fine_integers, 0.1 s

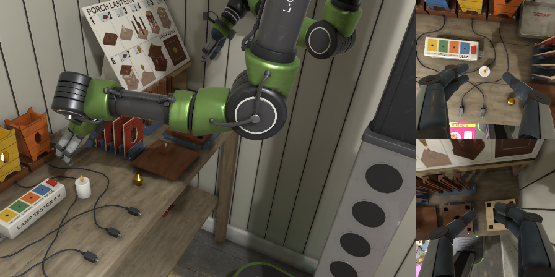R 539 -260 232, 42 6 -91, 14 -99 0, 32, tips 0 -25 145, 12 24 147, -12 24 147. L 524 317 150, 42 7 -91, 15 -99 0, 60, tips 0 39 146, 12 -38 146, -12 -38 146. Base. Camera -115 742 668, 44 -71 -55, -82 -56 6
53921,-26028,23155,-30258,-2161,-6708,3153,0,-2487,14510,1152,2376,14655,-1151,2376,14655,52424,31660,14967,-30247,-2224,-6701,6015,0,3943,14553,1152,-3782,14647,-1151,-3782,14647,0,0,0

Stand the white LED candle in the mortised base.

54484,-25981,23071,-30261,-2164,-6676,3208,0,-2515,14516,1151,2413,14664,-1151,2413,14664,52569,31702,14418,-30256,-2220,-6664,6035,0,3932,14502,1151,-3886,14646,-1152,-3886,14646,-5,-1,0
